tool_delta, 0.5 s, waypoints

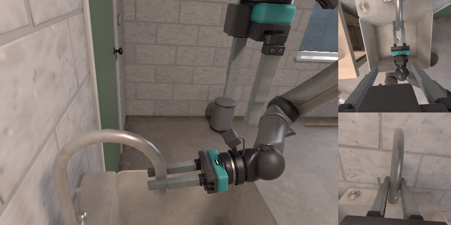R -8 330 321, -98 16 -9, -9 -1 100, 23. L 118 144 306, 0 100 0, -10 0 99, 80. Camera 1433, 3 49 87, 100 -7 0

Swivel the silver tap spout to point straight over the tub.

R500500500500500500527 L500500500
